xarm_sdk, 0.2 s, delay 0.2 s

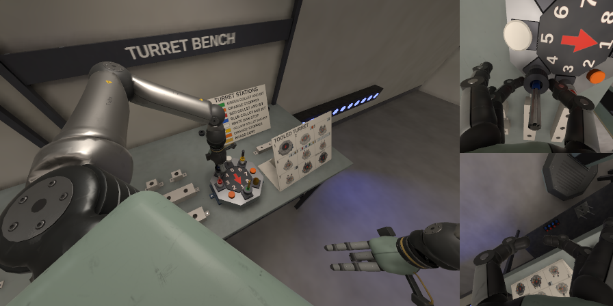R 372 -263 202, -3 5 -100, -51 86 6, 18, tips 0 -19 129, 23 102 129, 0 17 131, -23 102 129. L 454 319 122, 1 2 -100, -49 -87 -2, 36, tips 0 28 145, 23 -78 145, 0 -26 147, -23 -79 145. Base. Head 32 50. Camera 120 42 752, 54 34 -77, 54 -84 0
right.set_servo_cartesian([371.8, -263.1, 202.2, 176.5, 0.1, -149.3])
right.set_gripper_position(125)
right.move_thumb(0.0, -18.7, 128.7)
right.move_index(23.0, 102.3, 129.2)
right.move_middle(0.0, 17.5, 130.7)
right.move_ring(-23.0, 102.5, 129.1)
left.set_servo_cartesian([453.8, 319.3, 122.4, -178.9, -0.1, -29.4])
left.set_gripper_position(240)
left.move_thumb(0.0, 27.6, 144.5)
left.move_index(23.0, -77.9, 145.2)
left.move_middle(0.0, -25.7, 146.6)
left.move_ring(-23.0, -79.3, 144.9)
base.move(0.0, 0.0, 0.0)
head.move(32.5, 50.0)

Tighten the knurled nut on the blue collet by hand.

right.set_servo_cartesian([371.9, -263.5, 202.1, 176.4, 0.2, -149.3])
right.set_gripper_position(123)
right.move_thumb(0.0, -19.1, 128.7)
right.move_index(23.0, 102.3, 129.1)
right.move_middle(0.0, 17.4, 130.7)
right.move_ring(-23.0, 102.5, 129.0)
left.set_servo_cartesian([453.3, 319.0, 123.5, -178.9, 0.0, -3.9])
left.set_gripper_position(261)
left.move_thumb(0.0, 29.1, 144.7)
left.move_index(23.0, -79.0, 144.2)
left.move_middle(0.0, -27.8, 145.8)
left.move_ring(-23.0, -79.1, 145.0)
base.move(0.0, -0.1, 0.0)
